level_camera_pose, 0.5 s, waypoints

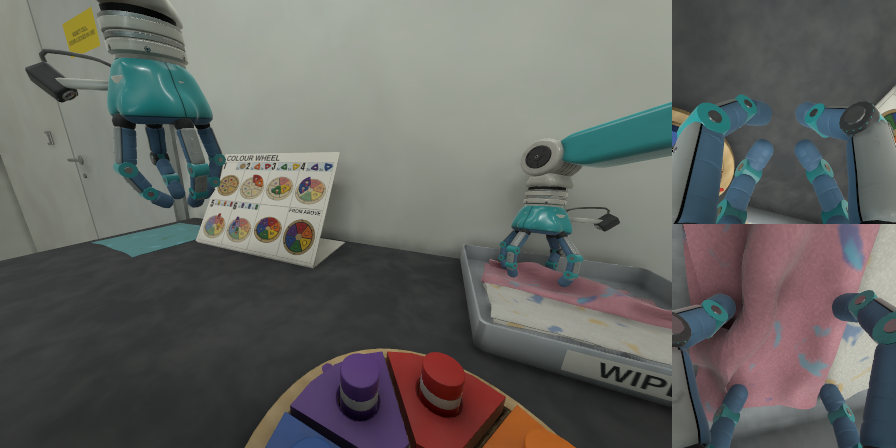R 383 205 397, -9 98 -18, -96 -14 -25, 85, tips 0 -49 123, 49 0 123, 0 49 123, -49 0 123. L -178 35 265, -4 99 16, -82 -12 55, 27, tips 0 20 123, 20 0 123, 0 -20 123, -20 0 123. Base. Camera 240, 0 27 96, 100 0 0
R596551349491598482404486475085t500500500i500500500m500500500r500500500 L455509316496599516418488555027t500500500i500500500m500500500r500500500 B500500500

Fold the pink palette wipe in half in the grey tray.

R596553349491598482404486475085
